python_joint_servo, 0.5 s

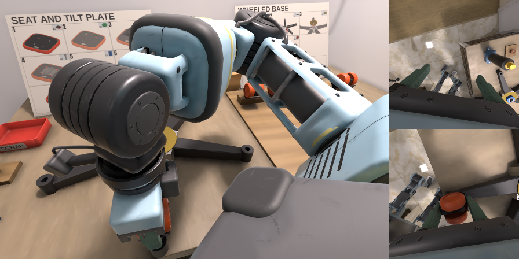R joints -42 141 96 136 108 -92 50, 338 -130 67, -1 -1 -100, 75 -66 0, 57. L joints 160 43 -90 86 -64 115 -105, 502 265 275, 0 0 -100, 44 -90 1, 110. Torso joints 273. Base. Head -52 40. Camera 206 -67 362, 47 -60 -65, -79 -62 0
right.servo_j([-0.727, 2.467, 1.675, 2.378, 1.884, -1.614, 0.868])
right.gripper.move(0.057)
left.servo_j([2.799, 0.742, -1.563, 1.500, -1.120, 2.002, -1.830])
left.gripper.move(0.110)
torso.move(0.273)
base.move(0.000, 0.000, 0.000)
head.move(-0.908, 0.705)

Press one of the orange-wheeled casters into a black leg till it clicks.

right.servo_j([-0.743, 2.466, 1.648, 2.386, 1.848, -1.596, 0.869])
right.gripper.move(0.047)
left.servo_j([2.797, 0.741, -1.564, 1.497, -1.121, 2.002, -1.832])
